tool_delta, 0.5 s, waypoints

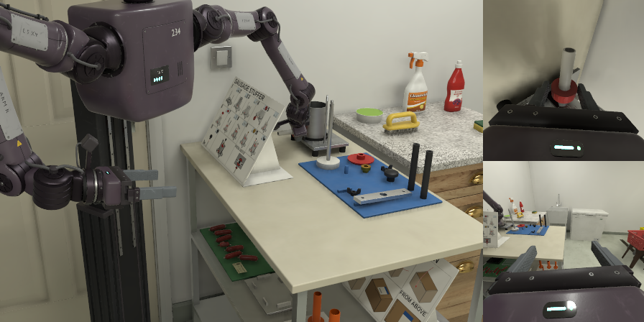R -162 486 1038, 90 14 40, 42 -12 -90, 110. L 212 750 2073, 7 64 77, -25 -74 63, 56. Base. Camera 821, 0 39 92, 100 0 0

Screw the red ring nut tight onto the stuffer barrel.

R500500499500500500500 L500501501563500477500 B500500500
